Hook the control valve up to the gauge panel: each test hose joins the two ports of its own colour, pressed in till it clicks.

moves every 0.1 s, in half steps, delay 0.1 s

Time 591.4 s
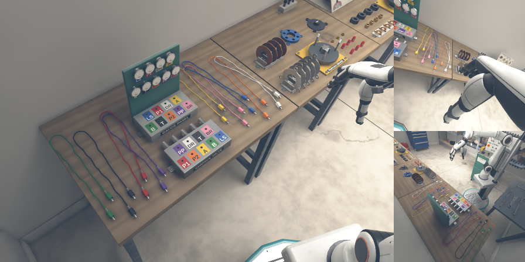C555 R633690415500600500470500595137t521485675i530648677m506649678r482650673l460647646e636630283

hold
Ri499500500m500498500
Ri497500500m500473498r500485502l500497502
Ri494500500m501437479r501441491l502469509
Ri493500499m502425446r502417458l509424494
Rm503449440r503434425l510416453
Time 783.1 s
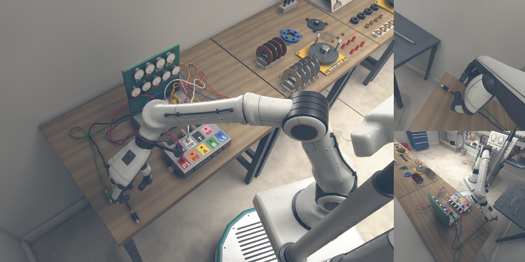C555 R458740348500599485427490433019t523538654i524595657m509562605r486557594l470555585e571643359

R478558481479514471500
R486550485486510481500
R495534489492506491500
R501522494498504497500
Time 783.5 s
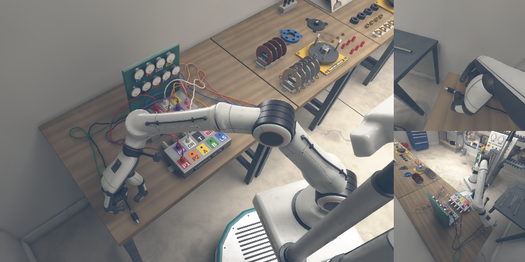C555 R453754343523592467418500442019t523538654i524595657m509562605r486557594l470555585e556656363

hold
R502500499
hold
hold
R506514494t501502500i500497500
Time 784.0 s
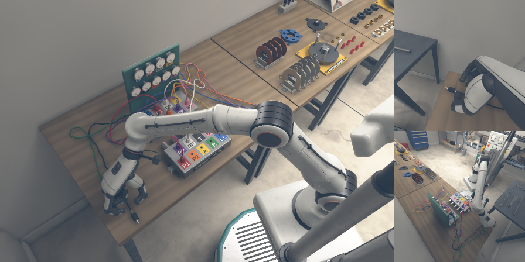C555 R453756342523591467418500443019t523538654i524595657m509562605r486557594l470555585e555658363

R510532489t501505500i501495500
R512542485i501495500
R513538487i500495500
R511528491i500495500
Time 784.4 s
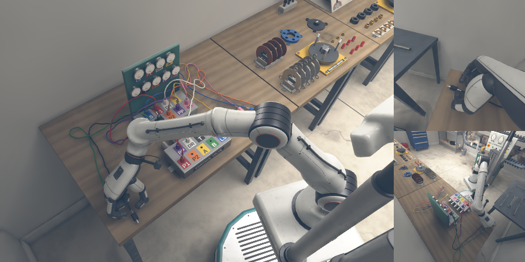C555 R455762340523591467418500443013t524542654i525591657m509562605r486557594l470555585e554658363

R507516493t500502500i501495500
R502506496t500503500i501494500
Rt500504500i501494500
Rt500504500i499500500
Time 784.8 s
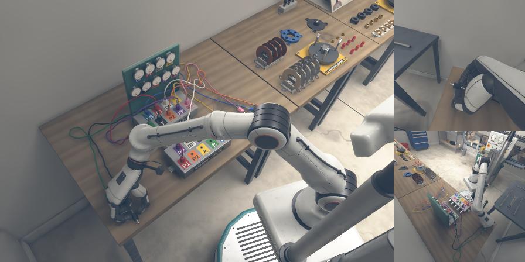C555 R456767339523591467418500443008t525545655i526585657m509562605r486557594l470555585e553659362

Rt500504500
Rt500503498i501494497m500500499r500500499l500500499
Rt501512494i503483492m500500496r500501496l500501497
Rt503520489i505476486m500499495r500500496l501501496
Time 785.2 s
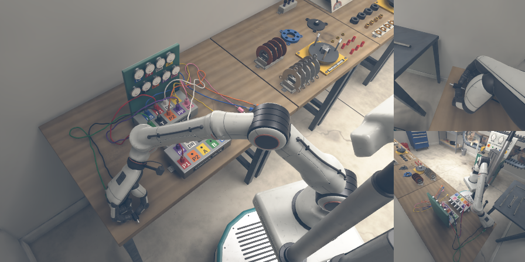C555 R456767339523591467418500443003t525548655i525583657m509562605r486557594l470555584e553659362

Ri504480488m500500495r500500496l501501496
Rt502522489i504480489m500500495r500500496l501501497
Rm500500496r500500496l500501497
Rt502519490i503482490m500500496r500501496l500501497
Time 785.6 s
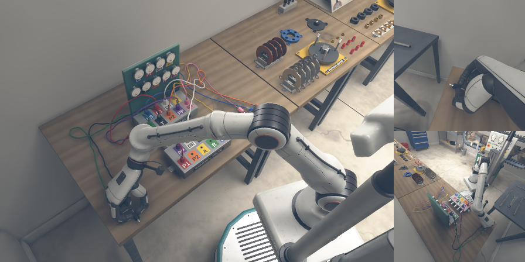C555 R456767339523592467418500443001t525548654i527579655m509562598r486557588l470557579e553659362

Rt503522489i504480489m500500496r500501496l500501497
R503494501t503524487i505478487m500500496r500501496l500501497
R504486500m500501496r500501496l500501497
R507468500502498503500t503525486i505477485r499501497l500501497
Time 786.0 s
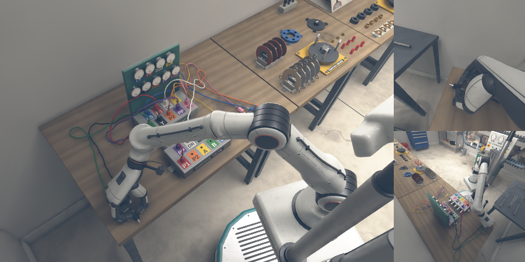C555 R456766339523592467418500443000t525549654i526579656m509562593r486558583l469558575e553659362

R512450504505498508500m500502498r499502498
R524430508512496516500
R540420511520492525500
R549418514526490531500i505477486m500500499r500502499
